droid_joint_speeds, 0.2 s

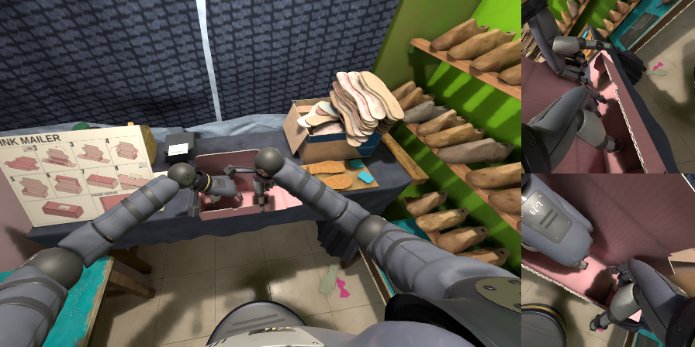R joints 35 19 -46 103 25 -100 51, 491 -77 804, -31 3 -95, 95 -4 -31, 70, tips 15 -12 123, 15 104 124, 6 43 75, -10 40 67, -21 39 60. L joints 45 29 -62 89 70 -57 -44, 520 37 766, 15 1 -99, -7 100 -1, 58, tips 13 3 124, 14 -96 126, 6 -44 73, -10 -41 65, -21 -40 58. Torso joints 668. Base. Head -10 50. Camera 123 -13 1376, 64 -11 -76, -17 -98 0

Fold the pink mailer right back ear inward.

[0.06, -0.14, -0.03, -0.20, -0.14, 0.05, 0.11, 0.27, 0.000, 0.000, 0.000, 0.000, 0.000, 0.000, 0.000, 0.000, 0.000, 0.000, 0.000, 0.000, 0.000, 0.000, 0.000, 0.00, 0.00, 0.00, 0.00, 0.00, 0.00, 0.00, 0.39, 0.000, 0.000, 0.000, 0.000, 0.000, 0.000, 0.000, 0.000, 0.000, 0.000, 0.000, 0.000, 0.000, 0.000, 0.000, 0.000, 0.000, 0.000, 0.00, 0.00, 0.00]
